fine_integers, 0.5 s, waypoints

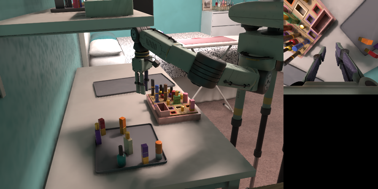R 587 -293 952, 0 0 -100, 91 41 0, 29. Base. Camera 1073 562 1344, -45 -80 -39, -86 50 -4
58662,-29324,95240,-17059,-26374,85,2885,0,0,0

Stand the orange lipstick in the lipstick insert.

73354,-22202,90320,-17636,-26016,-9,2886,-15,-22,-1
